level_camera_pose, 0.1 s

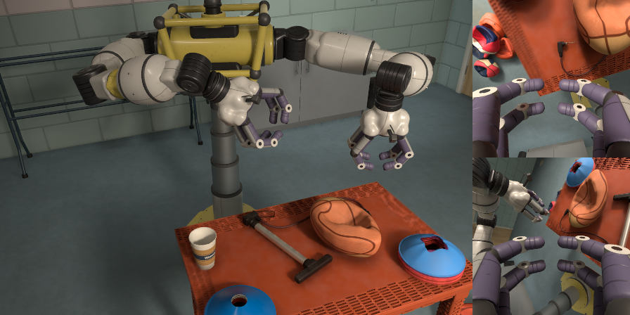R 112 575 1173, 73 65 23, -42 68 -61, 26, tips 29 -26 211, 29 26 211, -29 26 211, -29 -26 211. L 460 758 1233, 1 99 12, -100 0 6, 29, tips 29 28 210, 29 -27 210, -29 -27 211, -29 27 211. Camera 1639, -2 50 87, 100 4 0
R528644543573565523458568439026t500500500i500500500m500500500r500500500 L615689558501599512400500506029t500500500i500500500m500500500r500500500

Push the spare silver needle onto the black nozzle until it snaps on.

done
